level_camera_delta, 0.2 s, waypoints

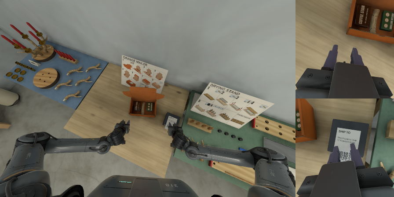R 193 801 89, 4 84 54, 100 -1 -6, 30. L -174 800 108, 3 84 54, 100 0 -7, 37. Base. Camera 920, 0 93 36, 100 0 0

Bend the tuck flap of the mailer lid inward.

R492486514497488500506 L494492516497512500500 B500500500
